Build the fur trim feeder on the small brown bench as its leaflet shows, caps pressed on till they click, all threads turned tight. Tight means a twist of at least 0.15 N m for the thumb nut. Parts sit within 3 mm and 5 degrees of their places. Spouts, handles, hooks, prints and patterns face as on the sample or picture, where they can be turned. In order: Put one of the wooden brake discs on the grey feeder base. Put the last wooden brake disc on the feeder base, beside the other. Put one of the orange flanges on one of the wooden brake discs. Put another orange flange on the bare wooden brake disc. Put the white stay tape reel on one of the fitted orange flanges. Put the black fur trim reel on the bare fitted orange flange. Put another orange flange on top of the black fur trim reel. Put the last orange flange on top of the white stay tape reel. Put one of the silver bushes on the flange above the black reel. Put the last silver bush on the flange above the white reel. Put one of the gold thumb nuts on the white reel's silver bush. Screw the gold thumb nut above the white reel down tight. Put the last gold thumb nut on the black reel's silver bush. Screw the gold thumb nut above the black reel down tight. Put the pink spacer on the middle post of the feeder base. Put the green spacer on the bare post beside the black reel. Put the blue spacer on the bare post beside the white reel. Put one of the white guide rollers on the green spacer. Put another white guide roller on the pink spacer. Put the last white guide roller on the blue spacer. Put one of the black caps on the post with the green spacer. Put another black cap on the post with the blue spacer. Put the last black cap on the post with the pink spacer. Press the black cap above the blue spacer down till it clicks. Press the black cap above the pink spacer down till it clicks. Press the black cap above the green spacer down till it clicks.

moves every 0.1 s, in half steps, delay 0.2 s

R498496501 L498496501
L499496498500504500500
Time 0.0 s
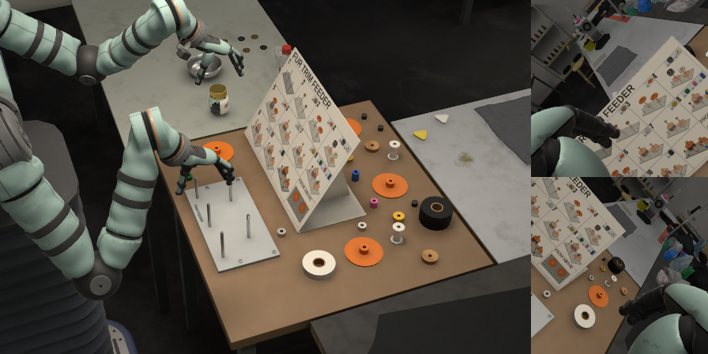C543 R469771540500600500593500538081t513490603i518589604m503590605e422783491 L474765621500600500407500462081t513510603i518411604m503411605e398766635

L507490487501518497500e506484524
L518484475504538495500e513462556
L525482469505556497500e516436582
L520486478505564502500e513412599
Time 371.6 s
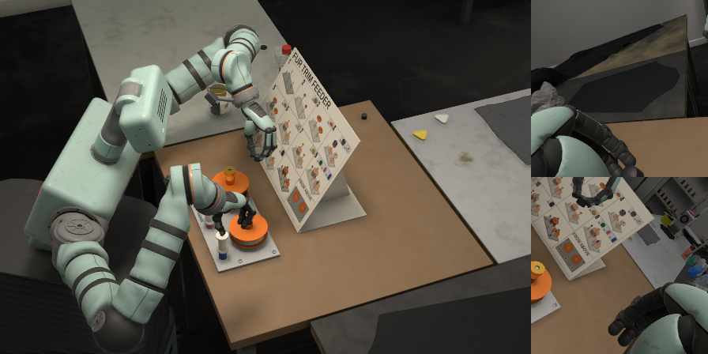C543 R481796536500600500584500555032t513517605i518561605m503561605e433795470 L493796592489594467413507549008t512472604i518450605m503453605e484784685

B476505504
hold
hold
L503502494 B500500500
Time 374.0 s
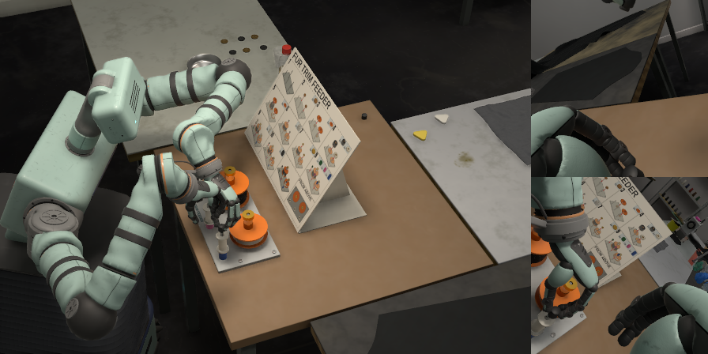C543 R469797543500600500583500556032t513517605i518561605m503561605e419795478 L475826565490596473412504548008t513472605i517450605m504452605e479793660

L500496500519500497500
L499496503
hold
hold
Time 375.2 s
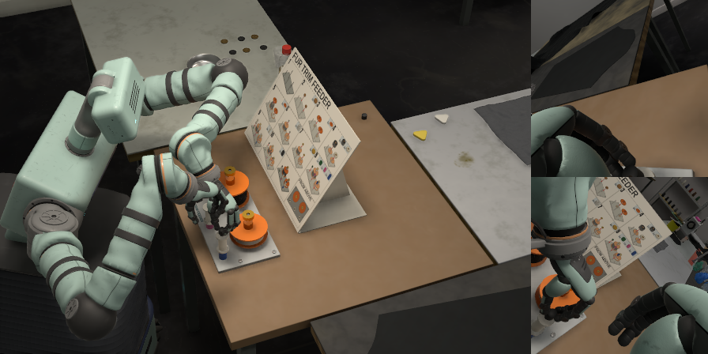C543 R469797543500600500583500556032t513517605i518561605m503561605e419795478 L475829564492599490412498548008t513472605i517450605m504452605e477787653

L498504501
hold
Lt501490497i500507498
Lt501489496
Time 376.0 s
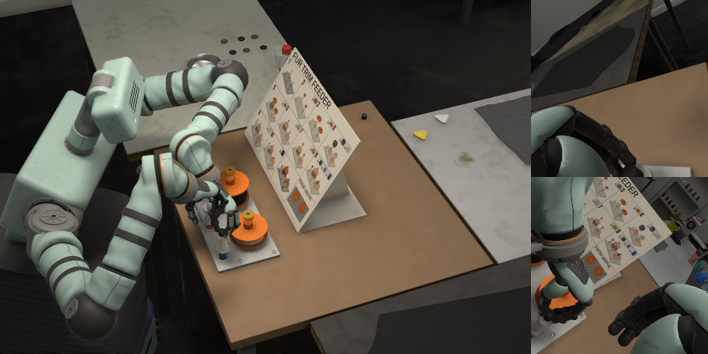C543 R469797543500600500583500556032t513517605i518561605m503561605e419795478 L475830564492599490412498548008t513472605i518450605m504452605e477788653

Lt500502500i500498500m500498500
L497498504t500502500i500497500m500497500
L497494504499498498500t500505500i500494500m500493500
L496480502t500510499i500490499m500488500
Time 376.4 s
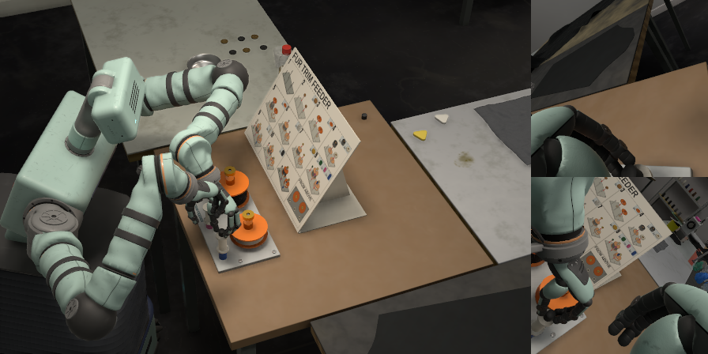C543 R469797543500600500583500556032t513517605i518561605m503561605e419795479 L475830564492599490412498548013t513474605i518448606m504451605e477788653

L498466505500500500500t500511499i500489499m500488500
L505464522500504500500t500507499i500493500m500491500
L510466540500508500500
L510474549500508500500t500501500
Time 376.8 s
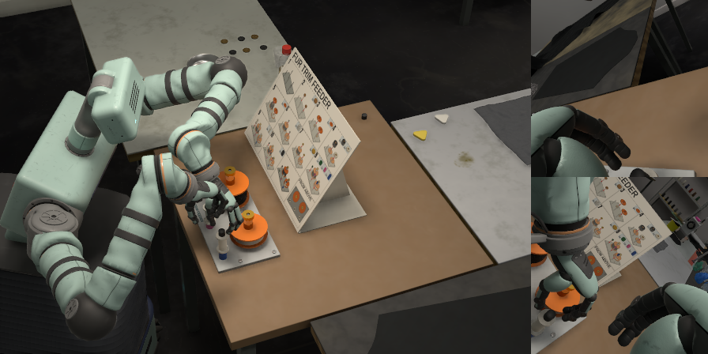C543 R469797543500600500583500556032t513517605i518561605m503561605e419795478 L475826565493599490412499548033t512484604i518437605m503438605e476786653

L510478549502508499500e503514548
L507482539502506499500
L505488527
L503494514
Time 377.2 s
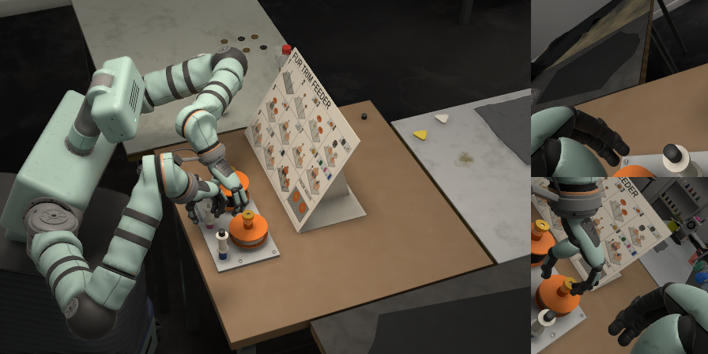C543 R469797543500600500583500556032t513517605i518561605m503561605e419795478 L478821575493599490415499553038t512486604i518435605m503436605e476786664

hold
hold
hold
L496496502
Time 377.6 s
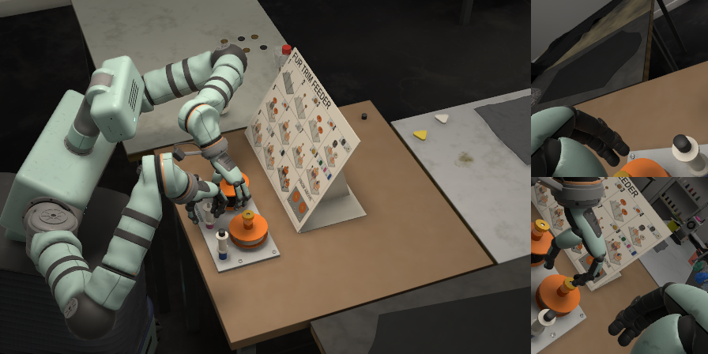C543 R469797543500600500583500556032t513517605i518561605m503561605e419795478 L479820578493599491415499553038t512486604i518435605m503436605e476786667

B508500499
B520499496
B533498493
B542497492
B547497491
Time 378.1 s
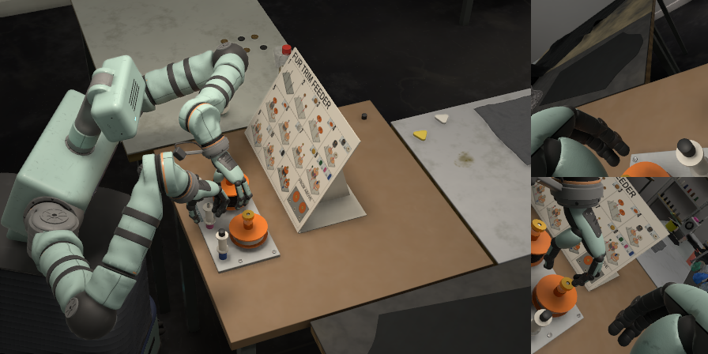C543 R473796541500600500583500556032t513517605i518561605m503561605e425795476 L483819576493599490416499554038t512486604i518436605m503436605e484786664

B547497491
B541497492
B531498494
B518499497
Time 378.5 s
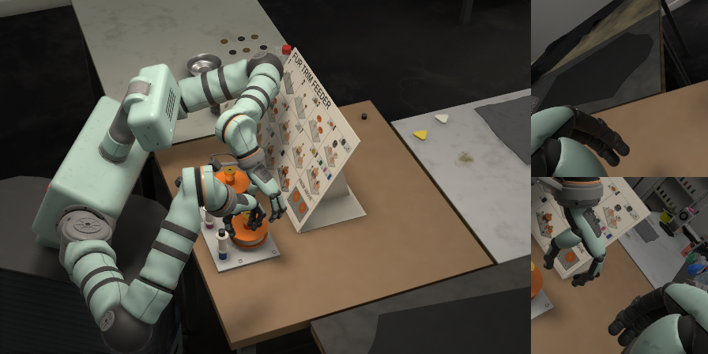C543 R492797533500600500585500553032t513517605i518561605m503561605e441795469 L503820567492599491417498556038t512486604i518436605m503436605e505786656

hold
hold
hold
hold
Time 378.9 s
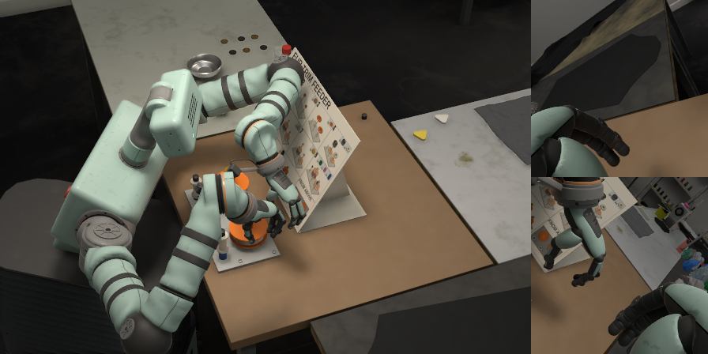C543 R498797530500600500585500553032t513517605i518561605m503561605e444795468 L509820564492599491418498557038t512486604i518436605m503436605e510786654

hold
hold
hold
hold
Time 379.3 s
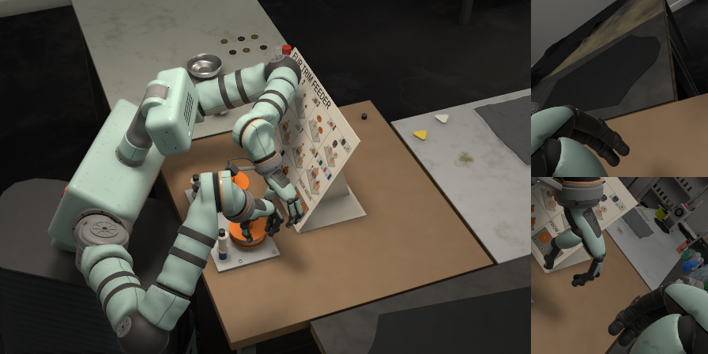C543 R497797530500600500585500553032t513517605i518561605m503561605e444795468 L509820564492599491418499557038t512486604i518436605m503436605e510786654

L505484513
L517470527
L528452544
L534438557502500499500
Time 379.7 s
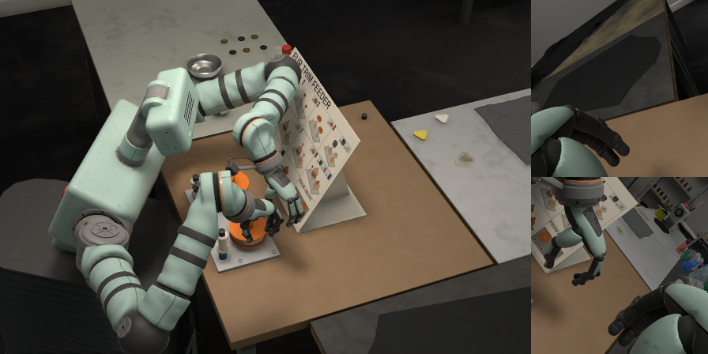C543 R497797530500600500585500553032t513517605i518561605m503561605e444795468 L509819565492599491418499557038t512486604i518436605m503436605e509786655

L540432565
L541428566
L542430568502498499500
L542432568
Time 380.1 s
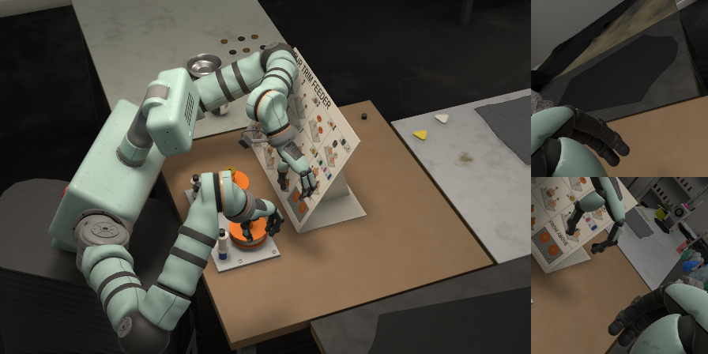C543 R497797530500600500585500553032t513517605i518561605m503561605e444795468 L517807576493599492418499557038t512486604i518436605m503436605e506783666

L542436573502498499500
L542442577504496498500
L543450582
L542456584504496500500
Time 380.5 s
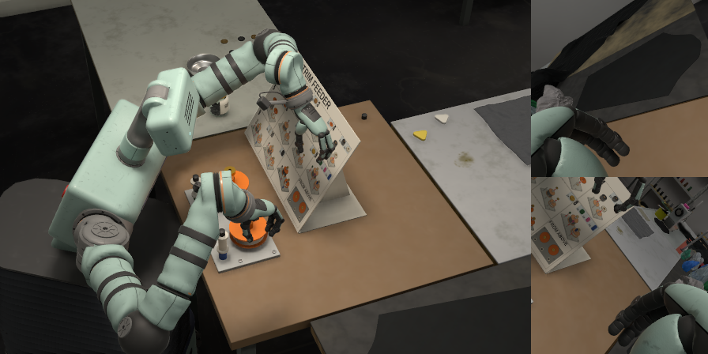C543 R497797530500600500585500553032t513517605i518561605m503561605e444795468 L528791594493599492417498555038t512486604i518436605m503436605e500779677

L540466590
L539474592504496498500
L537482596
L535490597504498498500
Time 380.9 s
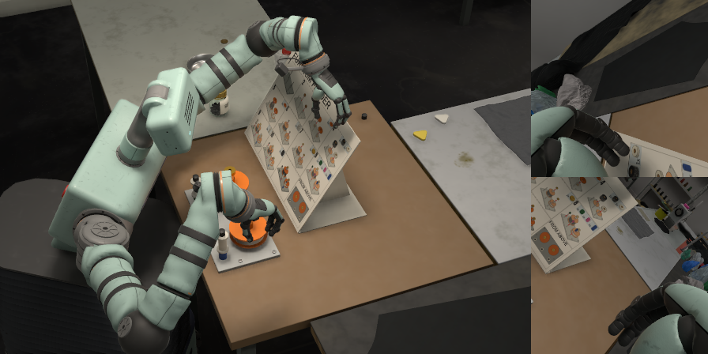C543 R497797530500600500585500553032t513517605i518561605m503561605e444795468 L537783613493600494416497553038t512486604i518436605m503436605e496780686

L535500597504500498500
L535506597504502498500
L532510596503504496500
L531516594503504496500
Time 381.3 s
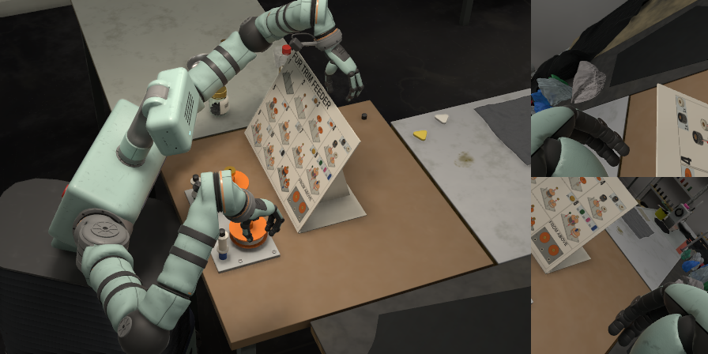C543 R497797530500600500585500553032t513517605i518561605m503561605e444795468 L545782632494600496415497553038t512486604i518436605m503436605e492782693

L531522594503504496500
L532528592503506496500
L534534591503506496500
L532540587501506497500
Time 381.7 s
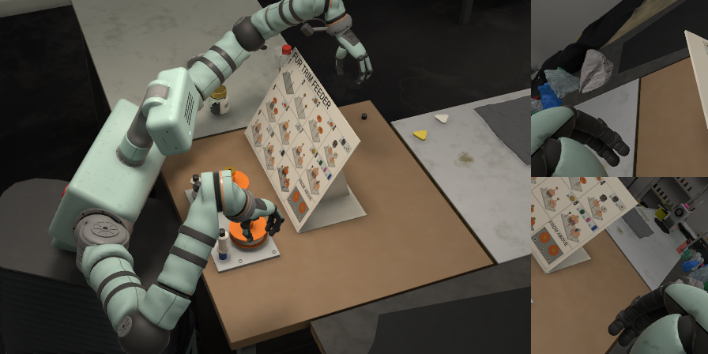C543 R497797530500600500585500553032t513517605i518561605m503561605e444795468 L552786653496600497417498555038t512486604i518436605m503436605e487787700

L530546584501504497500
L529550582503504496500
L529556577503504496500
L527560574
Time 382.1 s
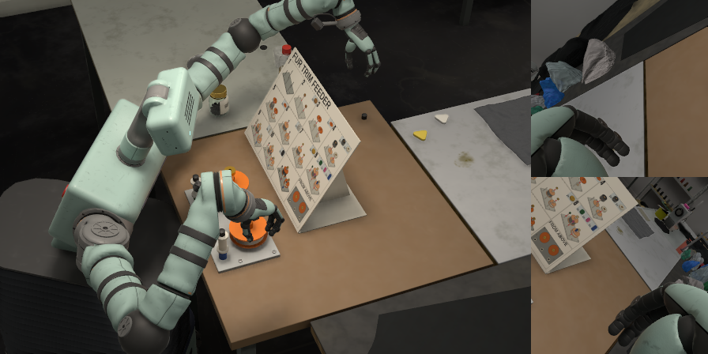C543 R497797530500600500585500553032t513517605i518561605m503561605e444795468 L560796672498600498419500559038t512486604i518436605m503436605e484791704

L525566570502502499500
L524574564504502498500
L518582547
L509590531
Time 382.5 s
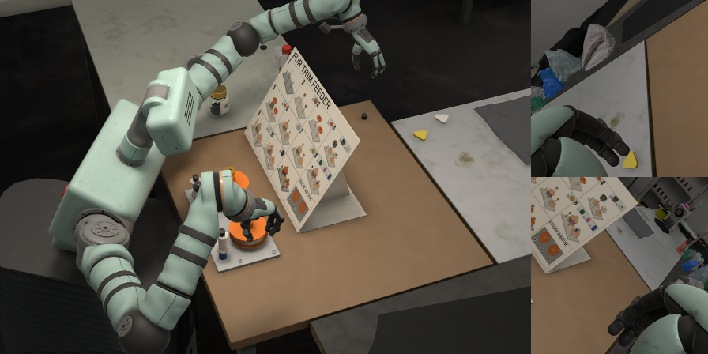C543 R497797530500600500585500553032t513517605i518561605m503561605e444795468 L567810689499600498421500561038t512486604i518436605m503436605e484796706

L503592514
L499592503
L496580497
L496566497
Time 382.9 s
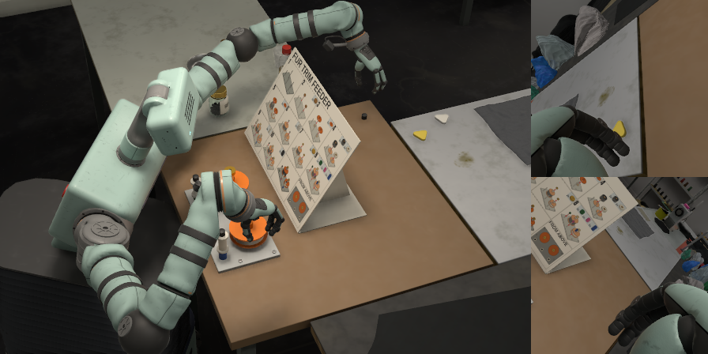C543 R497797531500600500585500553032t513517605i518561605m503561605e444795468 L570833697500600500421500561038t512486604i518436605m503435605e481803710

L496546497
L496528497
L497510499e503502496
hold
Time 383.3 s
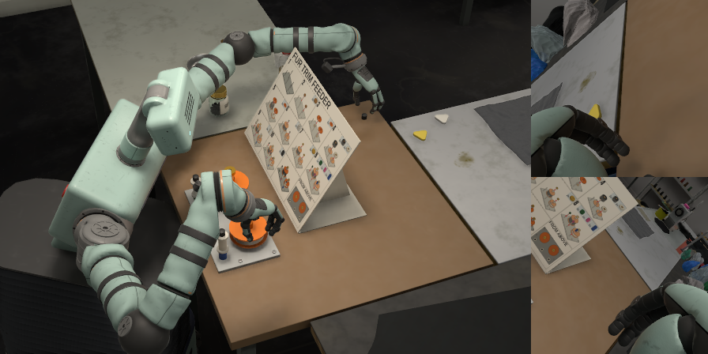C543 R497797531500600500585500553032t513517605i518561605m503561605e444795468 L570846697500600500421500561038t512486604i518436605m503435605e480806711

hold
hold
L497496499
hold
L496496497
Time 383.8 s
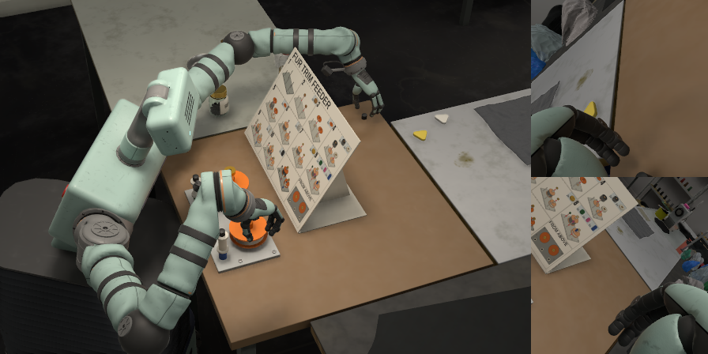C543 R497797531500600500585500553032t513517605i518561605m503561605e444795468 L570847697500600500421500561038t512486604i518436605m503435605e480805711

hold
L496496497
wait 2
L497504499t500497500i500503500m500502500
L498514501t500495500i500505500m500505500
L498518501i500505500
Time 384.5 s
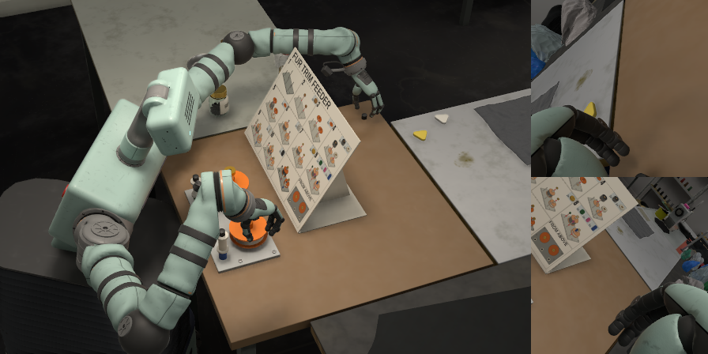C543 R497797530500600500585500553032t513517605i518561605m503561605e444795468 L570847697500600500421500561038t512486604i518436605m503435605e480805711

L498518501t500496500i500505500m500505500
L497512499t500496500i500505500m500505500
L497506499i500505500m500505500
Lt500496500i500505500m500505500
